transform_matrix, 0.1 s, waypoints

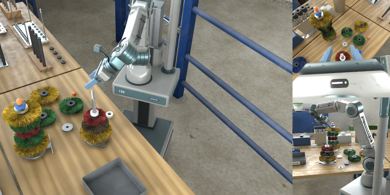R 564 -58 1150, 11 -70 -71, -99 -16 1, 59. Base. Camera 1478 436 1944, -73 -20 -65, -30 95 5
matrix: 0.123 -0.986 0.109 0.564 -0.699 -0.164 -0.696 -0.058 0.705 0.010 -0.710 1.150; gripper: 0.059
base: 0.000 0.000 0.000

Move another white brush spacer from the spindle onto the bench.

matrix: 0.133 -0.983 0.130 0.564 -0.699 -0.186 -0.690 -0.048 0.702 0.001 -0.712 1.065
base: 0.001 0.000 0.000
